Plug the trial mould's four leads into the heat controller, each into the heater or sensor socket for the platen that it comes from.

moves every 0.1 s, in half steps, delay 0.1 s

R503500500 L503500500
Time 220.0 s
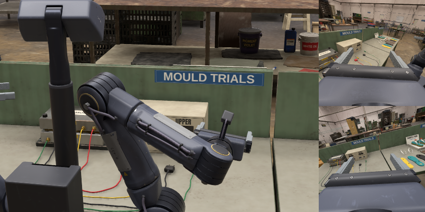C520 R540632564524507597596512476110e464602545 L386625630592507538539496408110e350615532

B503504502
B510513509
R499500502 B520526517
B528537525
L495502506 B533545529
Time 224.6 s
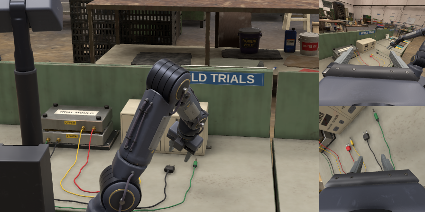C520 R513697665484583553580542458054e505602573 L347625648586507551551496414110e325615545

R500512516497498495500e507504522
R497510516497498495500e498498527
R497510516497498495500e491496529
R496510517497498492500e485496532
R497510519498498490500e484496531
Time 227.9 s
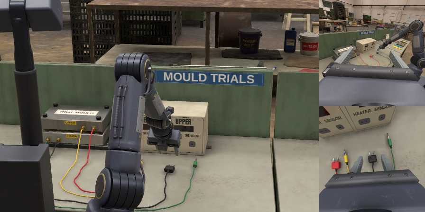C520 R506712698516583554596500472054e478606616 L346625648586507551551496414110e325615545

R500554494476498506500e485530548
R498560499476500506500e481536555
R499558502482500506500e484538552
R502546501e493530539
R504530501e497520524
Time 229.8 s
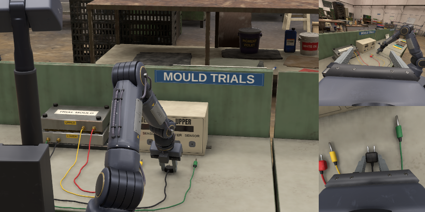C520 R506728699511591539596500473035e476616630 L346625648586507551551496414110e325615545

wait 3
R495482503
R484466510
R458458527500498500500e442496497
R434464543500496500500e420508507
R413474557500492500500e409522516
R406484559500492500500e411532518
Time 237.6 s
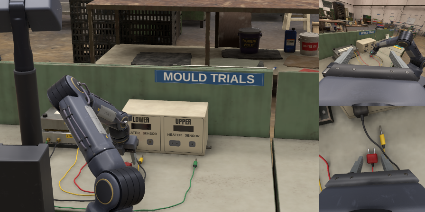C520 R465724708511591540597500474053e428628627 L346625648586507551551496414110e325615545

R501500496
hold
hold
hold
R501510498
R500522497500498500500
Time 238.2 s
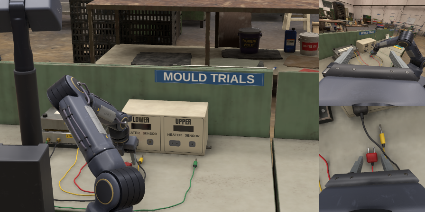C520 R465725707511591540596500474053e428628627 L346625648586507551551496414110e325615545

R501522496
R503514497
hold
hold
hold
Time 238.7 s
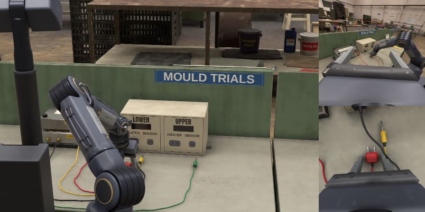C520 R465729707511591540597500475053e429629628 L346625648586507551551496414110e325615545

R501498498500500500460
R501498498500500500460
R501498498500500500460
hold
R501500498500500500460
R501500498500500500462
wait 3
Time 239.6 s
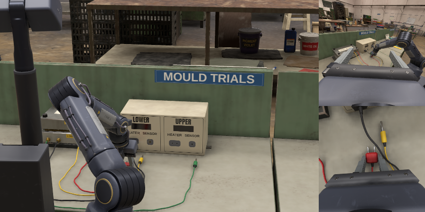C520 R465728707511591540597500475035e429629628 L346625648586507551551496414110e325615545

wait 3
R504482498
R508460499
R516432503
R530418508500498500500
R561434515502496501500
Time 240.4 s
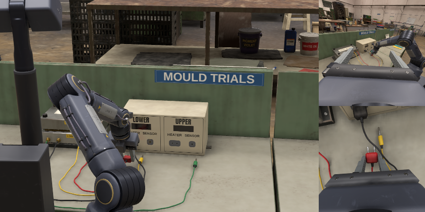C520 R468717708511591540597500475036e430625625 L346625648586507551551496414110e325615545

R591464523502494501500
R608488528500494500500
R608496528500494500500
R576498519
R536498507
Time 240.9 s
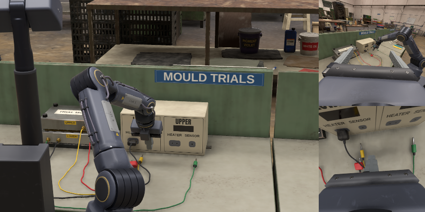C520 R492712714508591540598500480000e448623633 L347625648586507551551496414110e324615545

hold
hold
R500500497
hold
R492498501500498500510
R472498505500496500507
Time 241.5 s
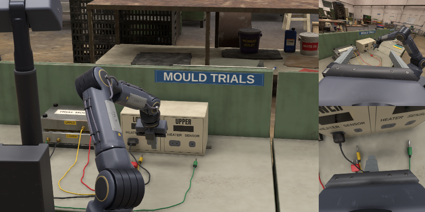C520 R492712715509591540598500480000e448623633 L346625648586507551551496414110e325615545

R455512509500494500510
R445534511500492500500
R451552508500492500518
R467556501
R477542496502500501527
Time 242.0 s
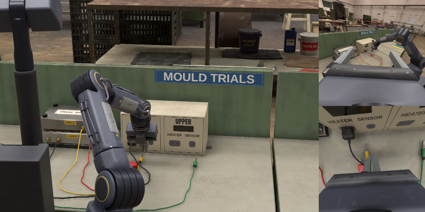C520 R481720717506591540599500485017e443627635 L346625648586507551551496414110e325615545

R471522494
R464504490500500500521
R463498481
R472498471
R483498462
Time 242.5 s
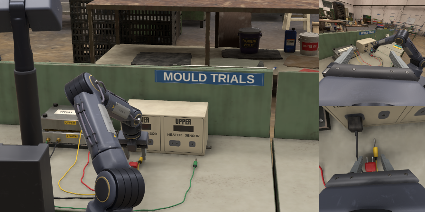C520 R473724715507591541599499485053e439628634 L346625648586507551551496414110e325615545

R493498465
R500500476
R500500487
hold
hold
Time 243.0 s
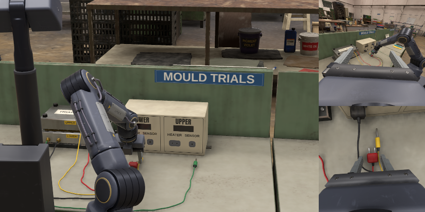C520 R471724709506591541599500485053e438624629 L346625648586507551551496414110e325615545

hold
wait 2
R509496513502500501479
R521494531504498501500
R535496551
R541502559
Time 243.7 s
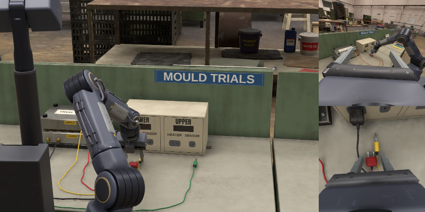C520 R473724713506591542599500486046e439625631 L346625648586507551551496414110e325615545

R530516542
R514526517
R503524500
R501514498
R503506497
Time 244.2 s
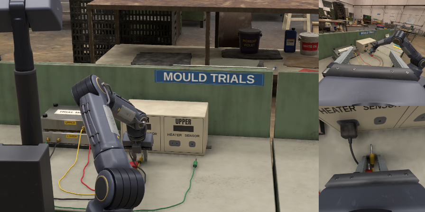C520 R478728720506591542599500486032e444631638 L346625648586507551551496414110e325615545

hold
hold
R500500497501500498468
hold
R501500498500500500500
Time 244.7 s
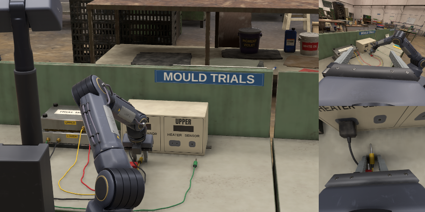C520 R478729720506590543599500486028e444631639 L346625648586507551551496414110e325615545

hold
R501498498
hold
R501498498
hold
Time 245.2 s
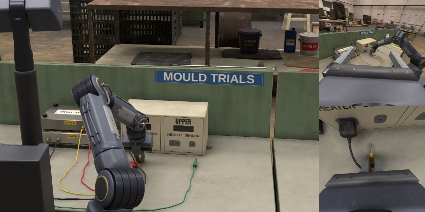C520 R478729720506590542599500486013e444631639 L346625648586507551551496414110e325615545

hold
hold
R507480498
R520464496
R552458492
R584466485500502500500
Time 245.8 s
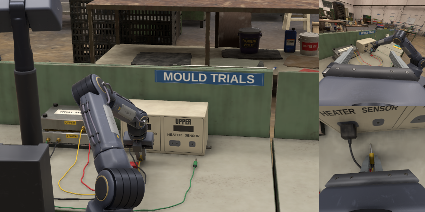C520 R480725720506590543599500486013e445630638 L346625648586507551551496414110e325615545

R608476482e561484506
R615484480e569490509
R615488480e572494509
R615488480500502500500
R612490483
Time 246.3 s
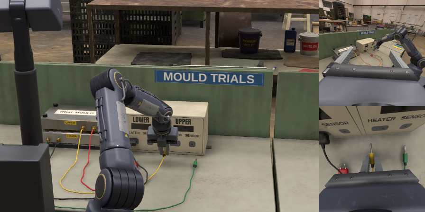C520 R505720716507590542599500485013e460626639 L346625648586507551551496414110e325615545

R599492490500502500500
R571494506
R538498520
R514500520
R504500514
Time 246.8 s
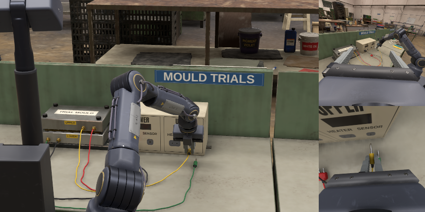C520 R526718716507591542599500484013e474629642 L347625648586507551551496414110e325615545

hold
R502498501
hold
hold
hold
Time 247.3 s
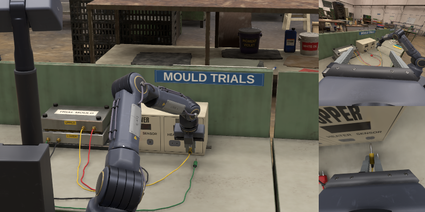C520 R527718718507590542599500484013e475630643 L347625648586507551551496414110e325615545

R500498500
R502498504
R503500508
R504500511
R502498510
R502498510
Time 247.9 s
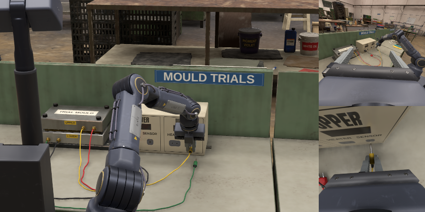C520 R527718720507590542599500484013e475632644 L347625648586507551551496414110e325615545

R503498508
R503500508
R502498510
R502498510
R502498510
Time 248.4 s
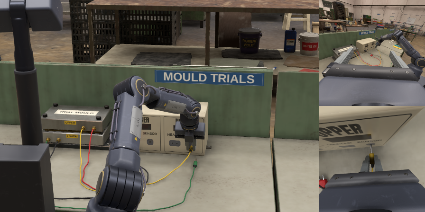C520 R528718723507590542599500484013e476634645 L347625648586507551551496414110e325615545

R502498510
R502498510
R504498511
R502498513
R504498514503500500500
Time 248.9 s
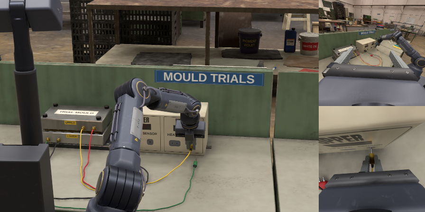C520 R528718726507591541599500484013e476637647 L346625648586507551551496414110e324615545

R504498514
R504498514
R504498517
R504498520
R504500522
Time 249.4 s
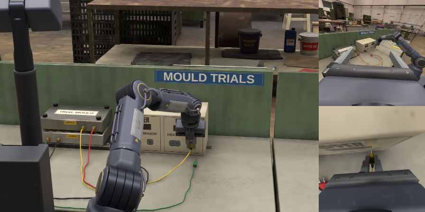C520 R529718727506591541599500484013e477638647 L346625648586507551551496414110e324615545

R506500524
R504500522
R504498522
R504498520
R504498522
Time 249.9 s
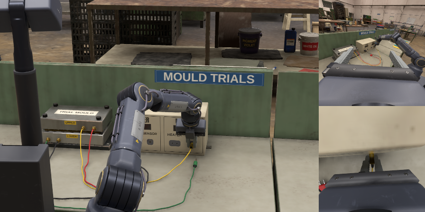C520 R529718729506591541599500484013e478641649 L346625647586507551551496414110e324615545

hold
R504500517
R504500511
R502500507
R500498503
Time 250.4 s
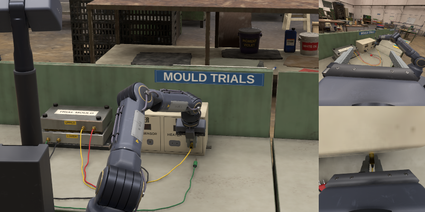C520 R529718729507591541599500484013e478641649 L346625648586507551551496414110e325615545

R501498498
R500498494
hold
hold
R500498497502500501511
R500498497502500501517
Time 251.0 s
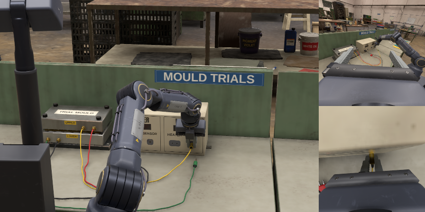C520 R529718729507590542599500484013e478639648 L347625648586507551551496414110e325615545

hold
hold
hold
hold
hold
R499484492
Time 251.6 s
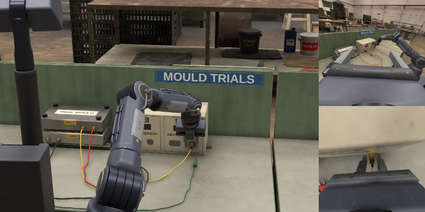C520 R529718729507590542599500484030e478639648 L347625648586507551551496414110e325615545

R500470482
R504460459
R512464437500502500503e486450470
R521488423500506500500e493454468
R527518423500506500500e507466474
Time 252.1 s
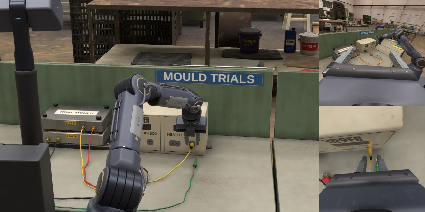C520 R530712722507590543599500483030e476631643 L347625648586507551551496414110e325615545

R522548445
R511560472
R497552492
R491532498
R490512499
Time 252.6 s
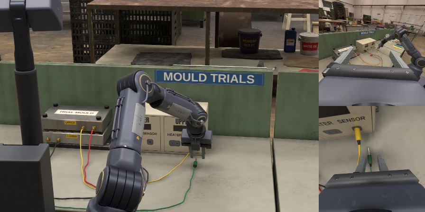C520 R533723711508590542598500481033e479629641 L347625648586507551551496414110e324615545

R493504499
hold
R498498499
hold
hold
hold
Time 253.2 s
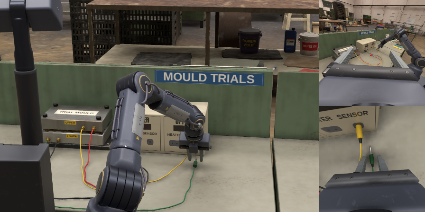C520 R532724711508590542598500481033e478629641 L347625648586507551551496414110e325615545

hold
R498508496500498500500
R497518495500496500500
R498522493500494500500
R500518494
R498512496500498500500
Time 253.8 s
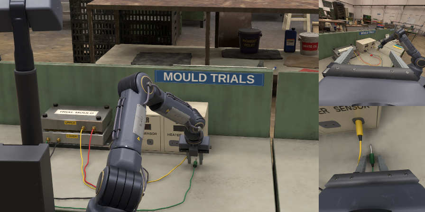C520 R531727710507590542599500484033e479630642 L347625648586507551551496414110e325615545

R498506496500498500500
R500502497
hold
hold
R501498498500500500467
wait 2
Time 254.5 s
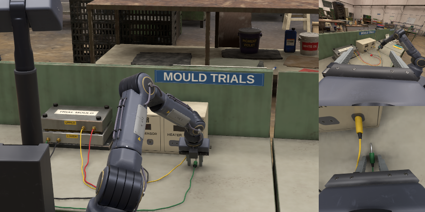C520 R531729710507590542599500485033e480630642 L347625648586507551551496414110e325615545

hold
hold
hold
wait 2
R498480499
R494458500
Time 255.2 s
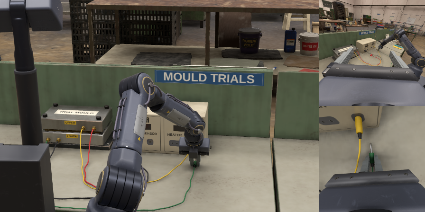C520 R531729710507590542599500485013e480630642 L347625648586507551551496414110e325615545

R485430503
R469418505
R438434510
R409464516
R392488521
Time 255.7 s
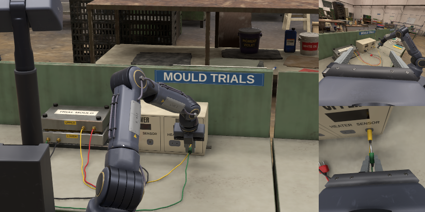C520 R524713711506590543599500485013e473623637 L347625648586507551551496414110e325615545

R389496521e417502495
R389498518500502500500e416508493
R389500521
R401508526
R419518530
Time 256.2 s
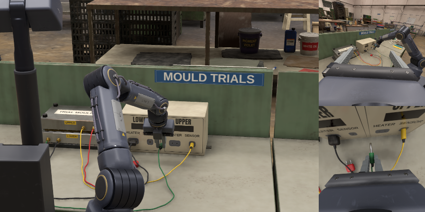C520 R493712717507590542599500484013e449624635 L346625648586507551551496414110e325615545

R453524530
R485524527
R503518518
R505510510
R502504501
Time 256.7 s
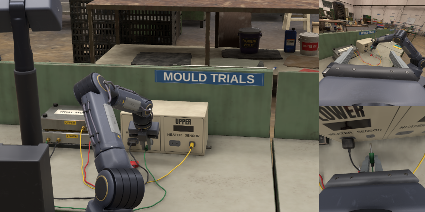C520 R485718724507590542599500484013e446630638 L346625648586507551551496414110e325615545

hold
hold
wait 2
R503498500
R503498505
R505498510
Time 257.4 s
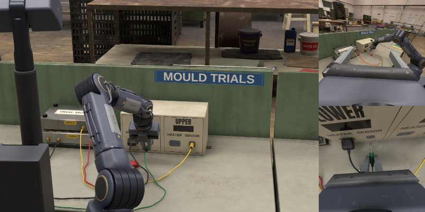C520 R485718725507590542599500484013e446630639 L346625648586507551551496414110e325615545

R504500511
R503500508
R502498510
R502498510
R503498508
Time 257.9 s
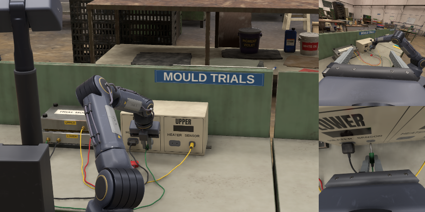C520 R485718728507590542599500484013e447632641 L346625648586507551551496414110e325615545

R505498510
R505498510
R502500510
R502500510
R502500510
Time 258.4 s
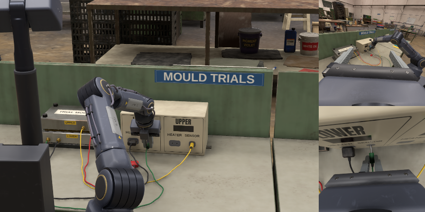C520 R486718731507590542599500483013e448635642 L346625648586507551551496414110e325615545

R502500510
R502500510
R504500511
R502500513
R504500511
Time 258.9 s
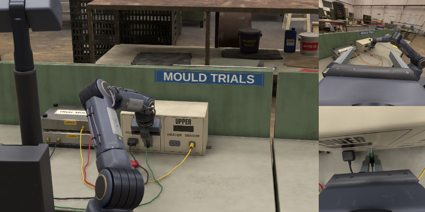C520 R486718733507590542599500484013e449636644 L346625648586507551551496414110e325615545

R504500514
R504500517
R504500517
R503500515
R504500514
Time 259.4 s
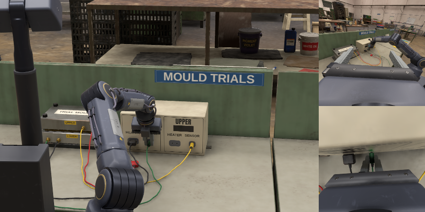C520 R487718736507591542599500484013e450638645 L346625648586507551551496414110e325615545

R503500515
R504500520
R506500521
R504500520
R504500514
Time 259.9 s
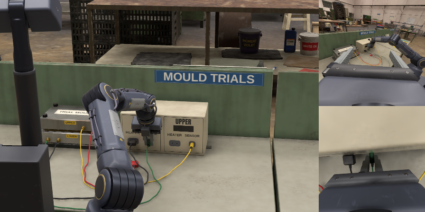C520 R487718736506591540599500484013e451640646 L346625647586507551551496414110e324615545

R502500510
R502500504
R502500501
R500500497
R500500494
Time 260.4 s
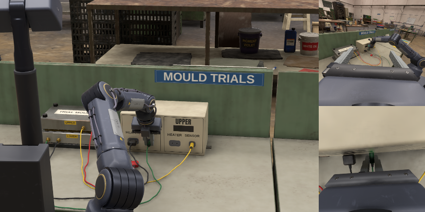C520 R487718736507591542599500484013e450639645 L346625648586507551551496414110e325615545

R498500493
hold
hold
R500500494500500500511
R500500497500500500517
hold
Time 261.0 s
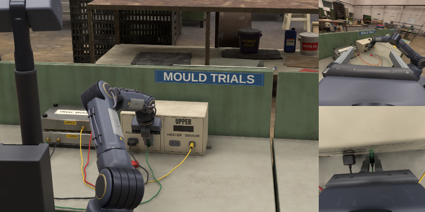C520 R487718736507590543599500483013e450638645 L346625648586507551551496414110e325615545

hold
hold
hold
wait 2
R502482491
R497466479500498500490
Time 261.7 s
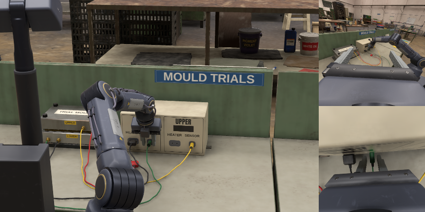C520 R487717735507590542599500483030e450637644 L346625648586507551551496414110e325615545

R484460454500490500500
R471470433499480502480
R465500425497474500500e493446457
R467532432497472500482e499464470
R475558455497482500500
